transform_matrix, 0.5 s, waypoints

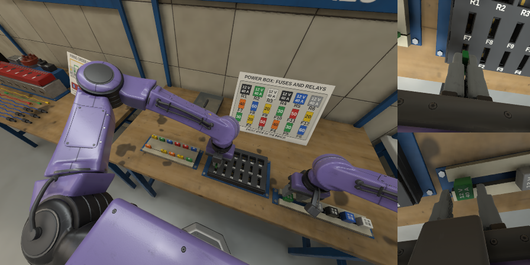R 397 -234 65, 0 0 -100, 4 -100 0, 38. L 402 62 92, 0 0 -100, 5 -100 0, 8. Base. Head 22 51. Camera 121 29 623, 58 24 -78, 38 -92 0
right matrix: 0.999 0.044 0.005 0.397 0.044 -0.999 0.004 -0.234 0.005 -0.003 -1.000 0.065; gripper: 0.038
left matrix: 0.999 0.047 -0.004 0.402 0.047 -0.999 0.001 0.062 -0.004 -0.001 -1.000 0.092; gripper: 0.008
base: 0.000 0.000 0.000
head: 0.392 0.888

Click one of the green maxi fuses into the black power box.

right matrix: 0.999 0.042 0.004 0.396 0.042 -0.999 0.001 -0.234 0.004 -0.001 -1.000 0.065
left matrix: 0.999 0.046 -0.001 0.401 0.046 -0.999 -0.004 0.061 -0.001 0.003 -1.000 0.083; gripper: 0.000
